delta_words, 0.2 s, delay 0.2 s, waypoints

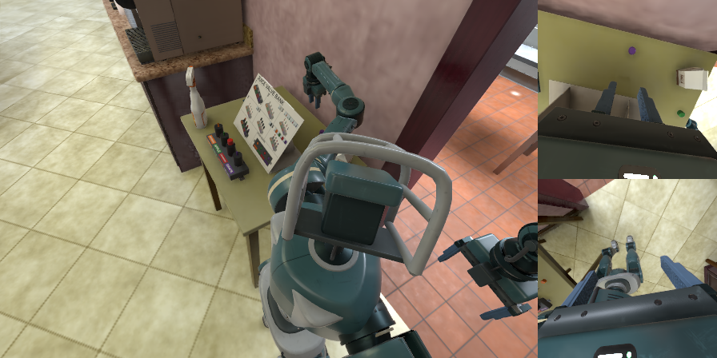R 416 547 157, -1 100 0, 30 0 -95, 110. L 214 683 993, 17 98 14, 48 4 -88, 38. Base. Camera 907, 1 78 62, 100 -1 0

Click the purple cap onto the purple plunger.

R away 1 tipright 1 L right 50 down 76 away 28 tipnear 1 ccw 7 tipright 2 B501500500
